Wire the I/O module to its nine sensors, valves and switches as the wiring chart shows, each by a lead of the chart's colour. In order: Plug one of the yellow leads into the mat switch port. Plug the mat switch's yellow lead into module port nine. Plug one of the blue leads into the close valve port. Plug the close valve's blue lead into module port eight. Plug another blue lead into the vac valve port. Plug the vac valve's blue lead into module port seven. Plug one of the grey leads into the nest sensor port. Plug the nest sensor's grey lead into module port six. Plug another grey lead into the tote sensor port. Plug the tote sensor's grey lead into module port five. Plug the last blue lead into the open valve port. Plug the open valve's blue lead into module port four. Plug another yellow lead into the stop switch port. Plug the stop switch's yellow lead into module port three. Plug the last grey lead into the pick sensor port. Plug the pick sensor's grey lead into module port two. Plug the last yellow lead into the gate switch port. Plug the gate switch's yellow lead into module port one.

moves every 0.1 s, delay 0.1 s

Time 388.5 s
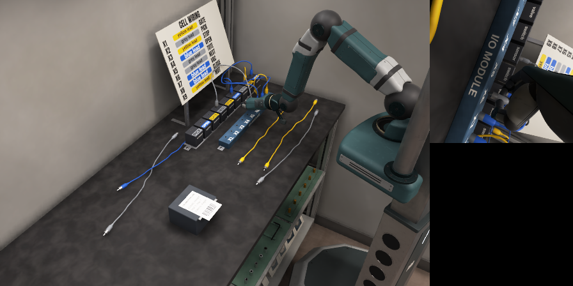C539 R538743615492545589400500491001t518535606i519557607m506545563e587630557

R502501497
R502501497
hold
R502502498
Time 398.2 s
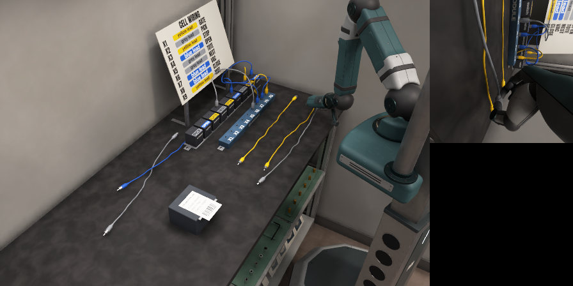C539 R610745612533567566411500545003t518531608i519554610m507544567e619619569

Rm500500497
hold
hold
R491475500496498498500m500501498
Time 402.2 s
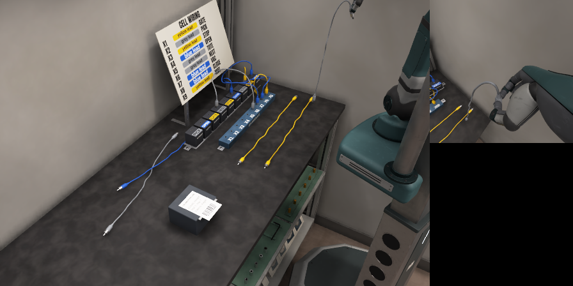C539 R625640612468595505533506594004t519531609i518554610m507546562e643584493

hold
R500494499499500500500
R500489497498500500500
R499491495497500500500
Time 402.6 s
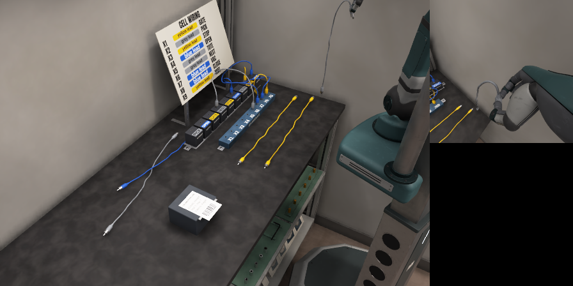C539 R625639611468595504533507594004t519531609i518554610m507546562e643584492

R499496493496500500500
R499499491494499500500
R499500489493499499500
R499500489493499499500
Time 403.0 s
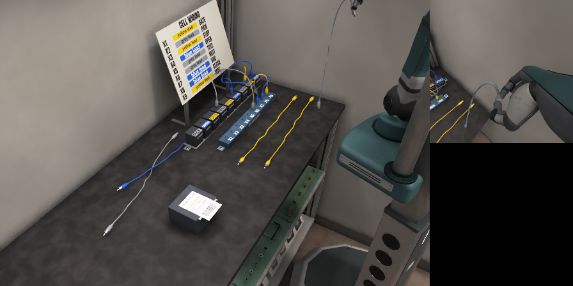C539 R625637608469595497533513593004t519531609i518554610m507546562e643584492

R499500489493500500500
R499500489493500500500
R499500489493499499500
R499500489493499499500
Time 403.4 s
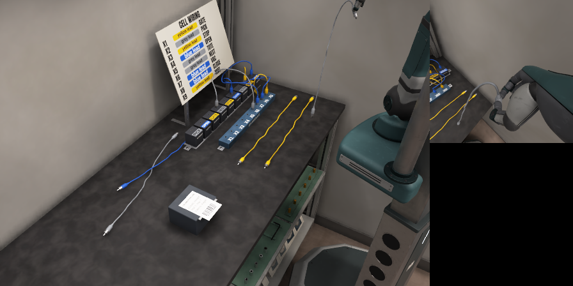C539 R624637602470595488533522592004t519531609i518554610m507546562e643584493

R499500489493499499500
R499500489493500500500
R499500490494500500500
R499499492495499500500
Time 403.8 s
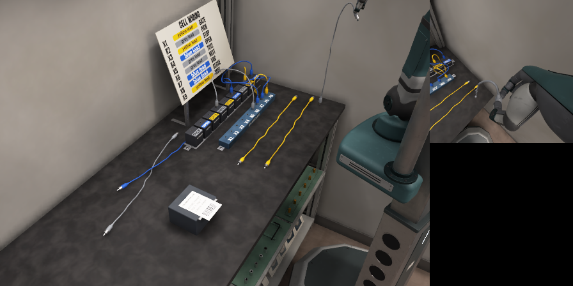C539 R624637597471593478532531589004t519531609i518554610m507546562e643584493

R499499494496499500500
R499500496497500500500t498507494i503486491m500499500
R496503499499499500500
R479517506502496501500
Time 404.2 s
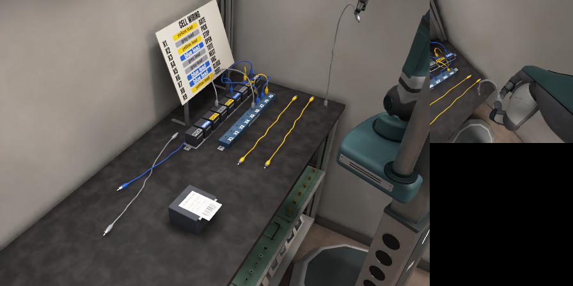C539 R624637595471592473532535588004t519531608i518554610m507545562e643584494

R461531512506494503500
R451538515507493504500t499508494i503485490
R449540515508493505500t500510493i504484489
R449540515508494505500t500512492i504482487
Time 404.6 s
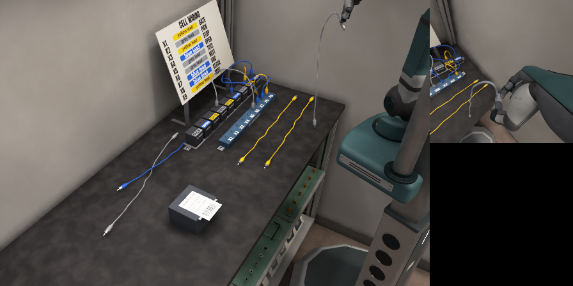C539 R608650600471593477522530593003t518531608i519555610m507545562e643583500

R450539515507495506500t500514491i504481486
R450540518508497507500t501515490i505479484
R450540520508498508500t501517489i505478483
R452539522508499508500
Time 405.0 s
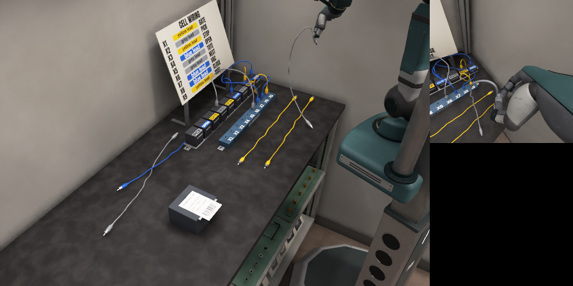C539 R587667608464592485514521597003t518531608i519554610m507545562e638584513

R453539524508500509500
R454539526508500510500
R455539527507501510500
R455538527507501510500
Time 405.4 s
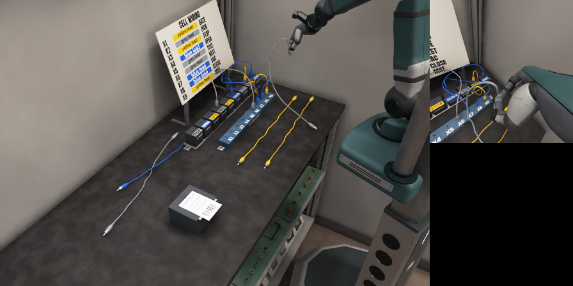C539 R567684618454588493511513599003t518531608i519554610m507545562e627589530

R455539527507501511500
R456539527507501511500
R456539527506501511500
R457539527506501511500
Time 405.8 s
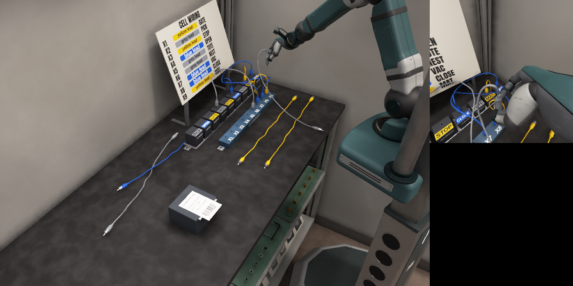C539 R550698629443582501511507599003t518531609i519554610m507545562e616597543

R460538526506501511500
R465537522505501510500
R471534519503501508500
R478532515502501505500
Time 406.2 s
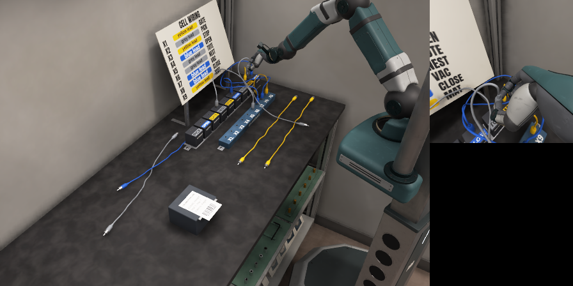C539 R533714639432573507512502599003t518531609i519554610m507545562e603614557

R485530511502500503500
R490528508
R493525506
R496516504500500501500t502516489i505480484
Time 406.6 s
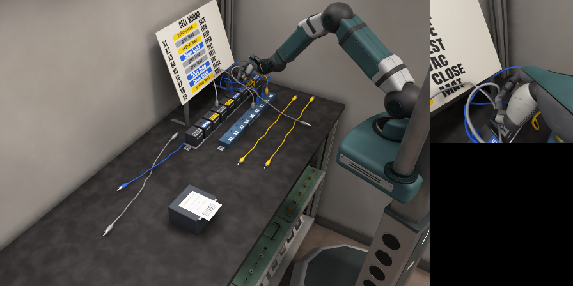C539 R525727644429570508512500599003t518531609i519554610m507545562e597628563

Rt501514491i504481486
Rt501509493i503485489m500501499
Rt500507494i503487491m500501500
hold
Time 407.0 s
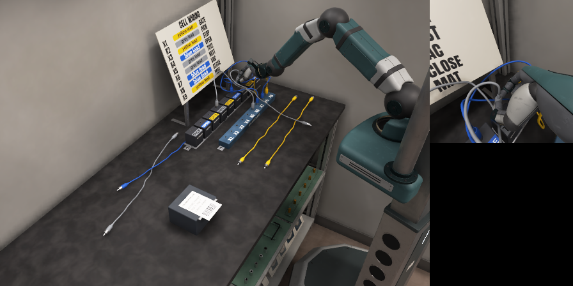C539 R523731645428569508512500599003t518531609i519554610m507545562e596631565

Rm500500501
R501499501501499498500
R502499501502496494500
R503498501502495491500
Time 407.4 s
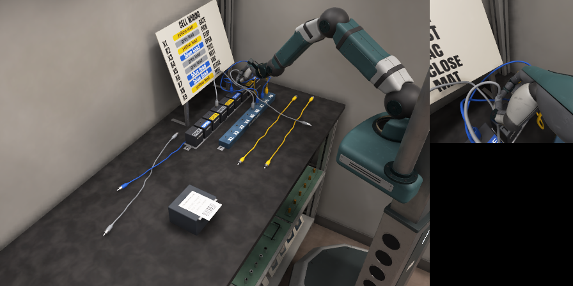C539 R524731645430571508510499599004t518531608i518554610m507546562e596631565

R503498502502494491500
R502498501501496493500
R501499500500498496500
hold
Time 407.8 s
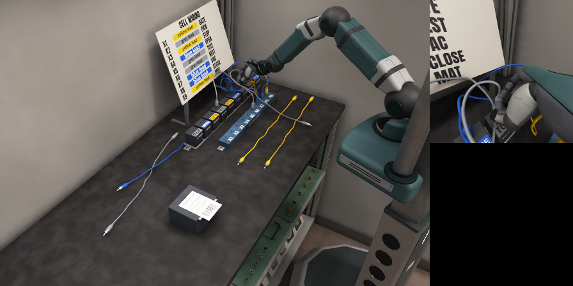C539 R525730645438578505503496600004t518531608i518554610m507546563e596630564

hold
R500506501
R500511501
R500511501
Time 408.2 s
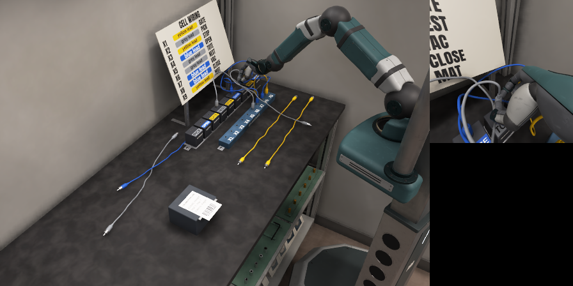C539 R525732645439579505503496600004t518531608i518554610m507546563e596632565

R500508500
R500505500t500509494i503486491
R499503500i503485491
Rt501511492i504484489
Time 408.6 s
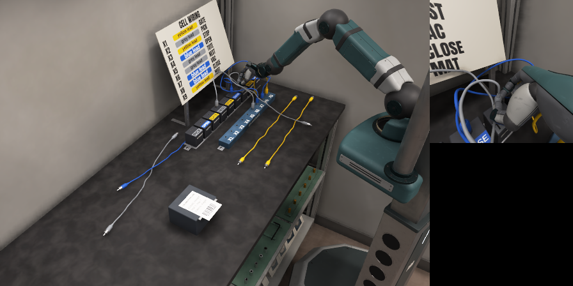C539 R525735646438579505503496600004t518531608i518554610m507546563e596633566

Rt501513491i504482487
Rt501515490i504481486
Rt501517489i505479485
Rt501518488i505478483
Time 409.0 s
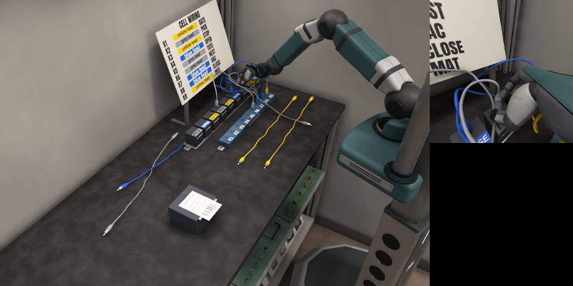C539 R525735646438579505503496600003t518531608i519554610m507546563e595633566

R500502499
R500503498
R500506498
R500511498
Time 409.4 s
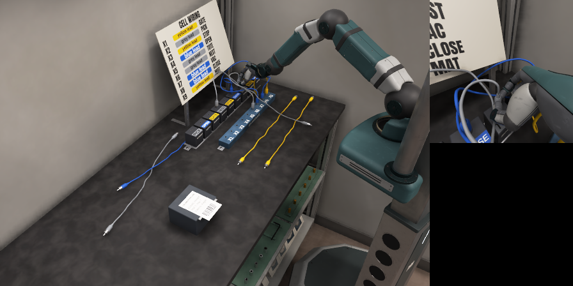C539 R525735645438579505503496600003t518531608i519554610m507546563e595633566

R500514498
R500516499
R500515499
R500512499
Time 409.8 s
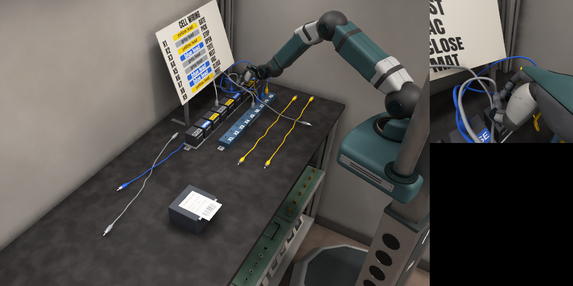C539 R525737645438578505503496600003t521532608i519554610m507546563e595635566

R499505499
R499500499
R499499499500499499500
hold
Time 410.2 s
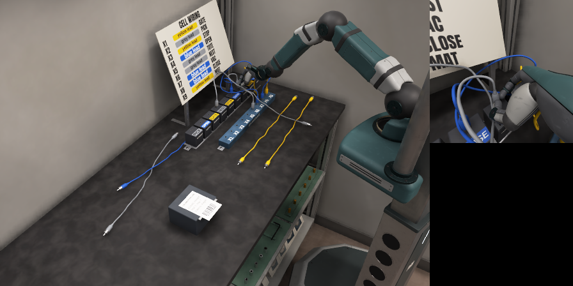C539 R525737645438579505503496600002t520532608i518554610m507546563e595634566

hold
R500500500500500500500t500517490i505480485
Rt500513493i504485489m500499503
R500501501t499503496i501500494
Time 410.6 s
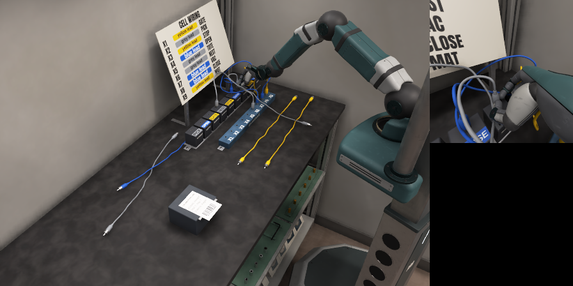C539 R525737645439579505502496600002t520533608i518554611m507546563e595634566

R500500500t498496500i499510497m500499510
R499499500499502502500t498494500i499513498m500499505
R498498500499503505500t498493502i499512500
R498498499499504506500t499497500i499505500m500500502
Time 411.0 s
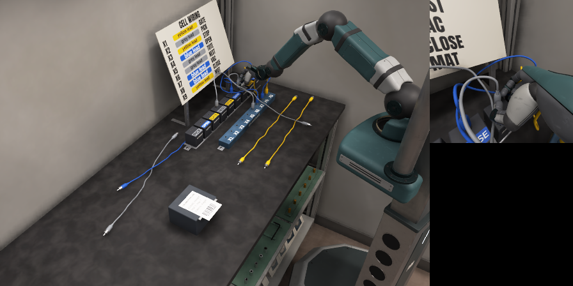C539 R525737645437577505504497600010t518529607i518564608m507544570e595634566

R498498499499503506500m500500504
R498498499498503505500t500501499i500499500
R498498499498503505500i500499500
hold
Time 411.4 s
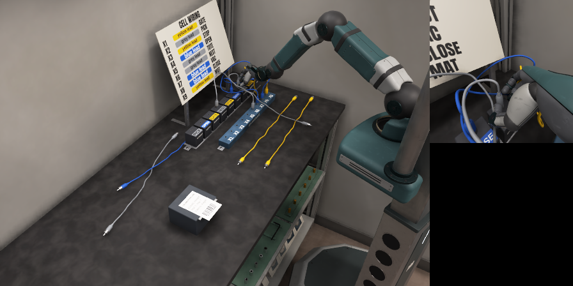C539 R524736645431572507509499600013t517527607i517567607m507544574e595634566

R500500500500501501500
R500500500
hold
R500500500500500500500
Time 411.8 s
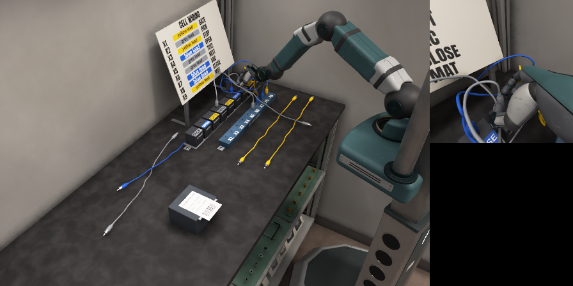C539 R523735645430571507511500599012t517528607i517566607m507544574e595634566

hold
Rt500504500i500495501
R499500500
Rt500504500
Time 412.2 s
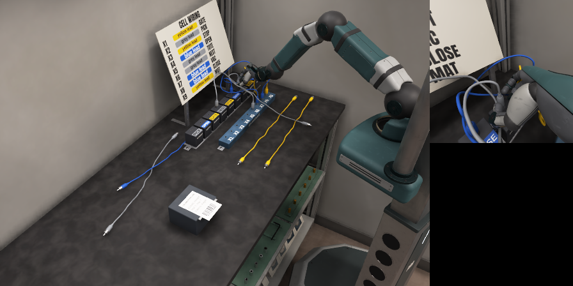C539 R523735645430571507511500599011t517528607i517566608m507544574e595634566

Ri501494500
Rt500502500i501494500
Rt500502500i501494500
Rt500499500i500499499
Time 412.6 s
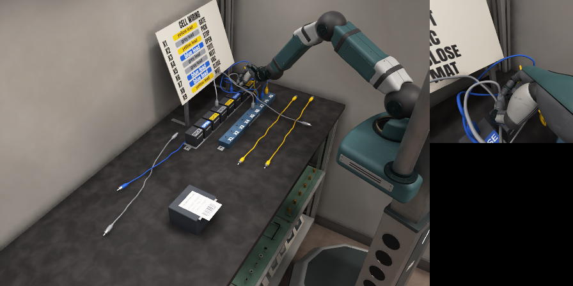C539 R523735645430571507511500599004t517532607i518558609m507544574e595635566

Rt501505496i501493495m500500499
Rt502512493i503487491m500500497
Rt502517491i503484489
Rt502515492m500500497
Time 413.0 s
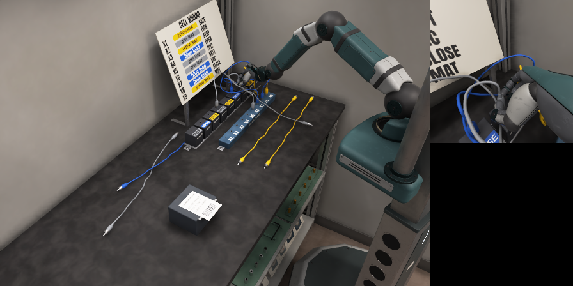C539 R523736645430571507511500599003t518533606i518558608m507544573e595635566

R501500499t502517491i504482489m500500497
R501504499m500500497
R501508500m500500497
R501512499
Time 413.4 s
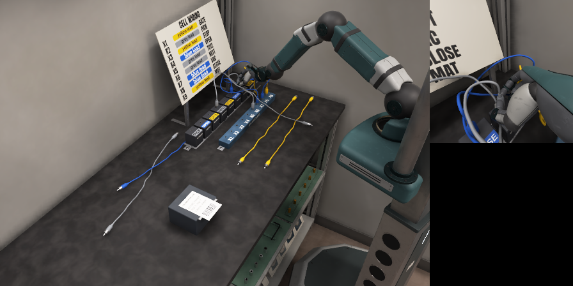C539 R523735645430571508511500599002t518534606i519558608m507544569e595635566

R501515499m500500497
hold
R500509499
R500501499t500517490m500500497
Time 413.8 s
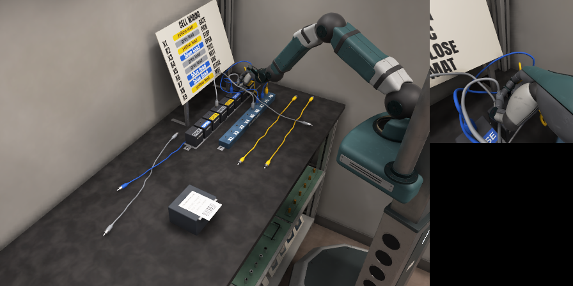C539 R524738645430571508511500599002t520533606i518558608m507544566e594637566

R500496499
R500495499
hold
Rt501518490i504481487m500501500
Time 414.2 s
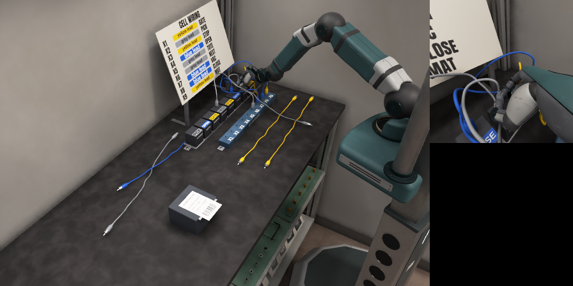C539 R524737645430571507511500599002t519534606i518558609m507544563e594636566

hold
Ri504481487
Rt501512493i503488491m500500503
R500498500t500503499i500499496m500500506
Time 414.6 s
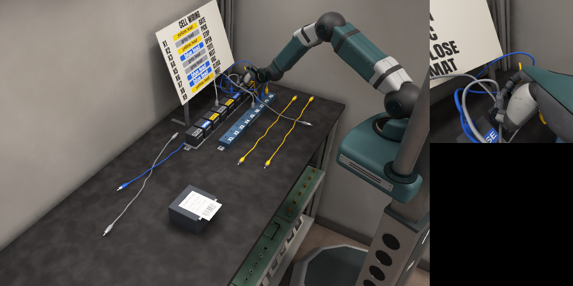C539 R523737645430571507511500599002t518534607i519557609m507545563e594635566

Rt500496500i499506498m500497509
Rt500495500i499507498m499499508
Rt500495500i499507500
Ri500503500
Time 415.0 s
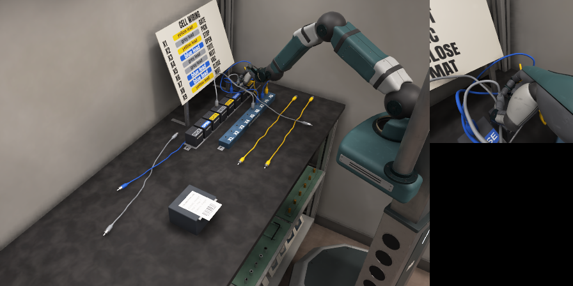C539 R523736645430571508511500599008t517530606i518563607m506543572e594635566

Rt500499500m500501501
R501499499t500501500i500499500m500500501
R504495499t500501500
R507489500500501500500
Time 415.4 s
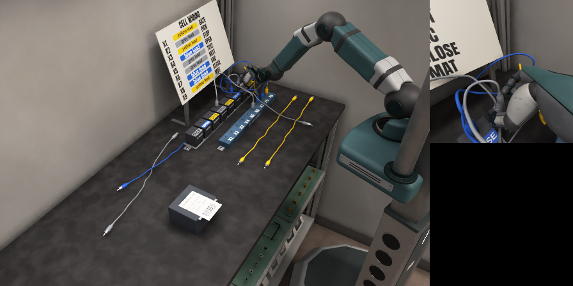C539 R524736645430571507511500599010t517529606i518565607m506543574e595634566

R509483499
R511477499500501500500
R517474498500502500500
R520475497500503500500
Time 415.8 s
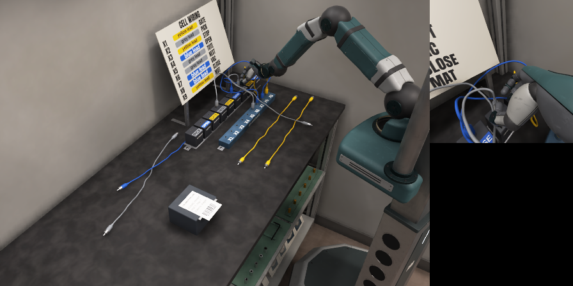C539 R528728644430571509512500599009t517529607i518565608m506543574e599626563

R514484498
hold
hold
hold
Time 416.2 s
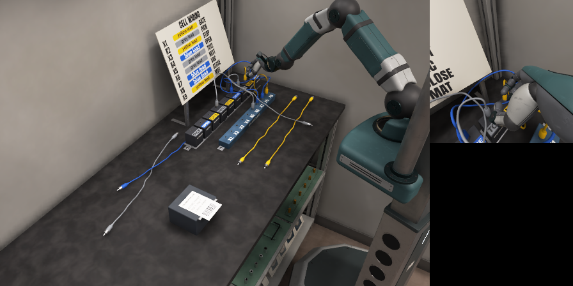C539 R533723644430571510515500599009t517529607i518565608m506543574e601622562

R508490498500501500500t499495500i499505500
R517480497500501499500
R522474494500498492500t500496500
R522474491499493485500i500501500
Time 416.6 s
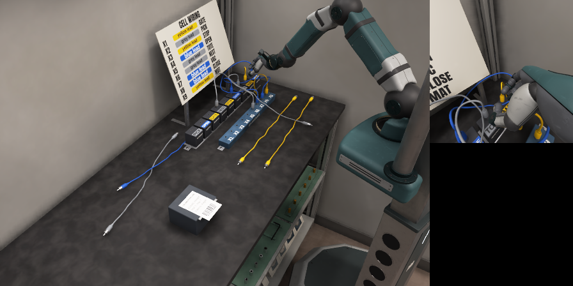C539 R538717643431572511515499599015t517525606i517569608m506543574e605615559

R518479489499488479500
R513485489498484476500
R510490489497481476500
R509494489497480476500
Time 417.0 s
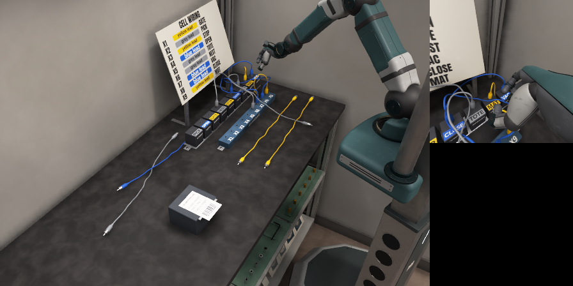C539 R546710638456590499496499600016t517525606i517569608m506543574e610607553

R509497488496479478500
R508499488496478479500
R508502488495477480500
R509504488494477481500
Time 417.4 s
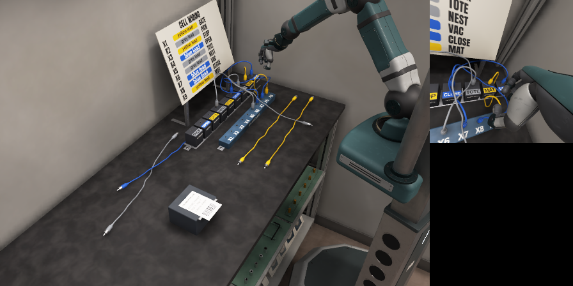C539 R550709633485598487470508595016t517525606i517569608m506543574e610606552

R509504488494476482500
R509503488493475483500
R509504488493475484500
R509505488492474486500
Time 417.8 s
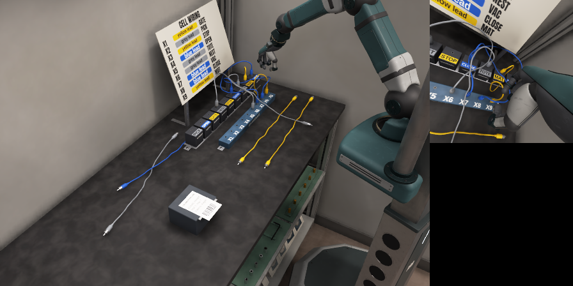C539 R556711628518596479443527577016t517525606i517569608m506543574e608609554

R509505487491474487500
R510505487491474488500
R510505487490473489500
R510505486489473490500
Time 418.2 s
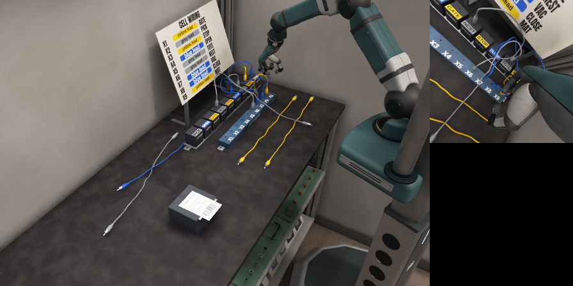C539 R562713621548586482425551542016t517525606i517569608m506543574e605614557

R510505486488474491500
R511505487488474492500
R511505487487473493500
R512504486486473494500
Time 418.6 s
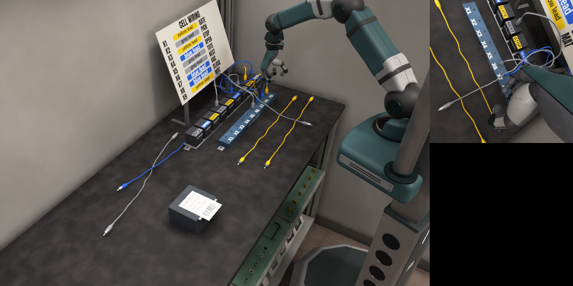C539 R567715616564576491423564501016t517525606i517569608m506543574e602618559

R512504486485474495500
R512504486485474496500
R512505486484474497500
R512505486483475498500
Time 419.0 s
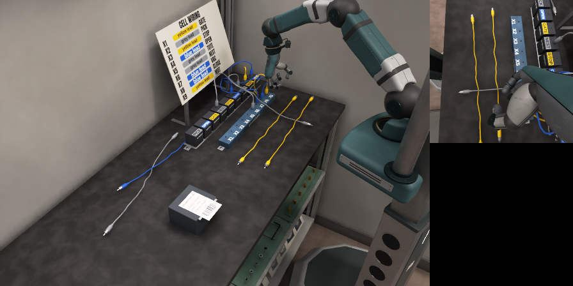C539 R573716610570571502436564458016t517525606i517569608m506543574e600622561

R512506486482476499500
R513509486481476500500
R514515487480477502500
R514522487480478502500
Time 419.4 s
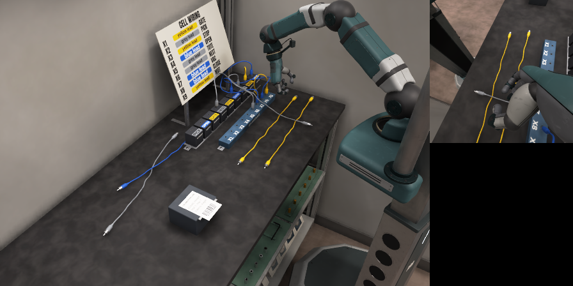C539 R578719605568572508458548423016t517525606i517569608m506543574e598627563

R512528488481481503500
R510532490483484503500
R510533491484486504500
R509533492485487504500
